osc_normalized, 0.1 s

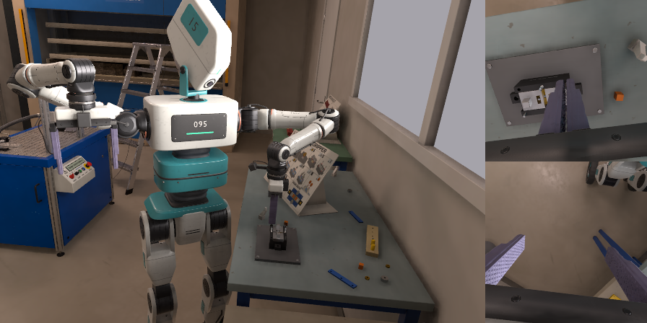R 283 -370 325, 0 0 -100, 0 100 0, 128. L 338 213 75, 0 1 -100, -87 50 0, 4. Base. Camera 1260 -378 678, -84 42 -33, 43 90 6

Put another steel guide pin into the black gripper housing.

[0.000, 0.000, 0.000, 0.000, 0.000, 0.000, -1.00, -0.001, 0.000, -0.018, 0.000, 0.000, 0.000, 1.00, 0.000, 0.000, 0.000]
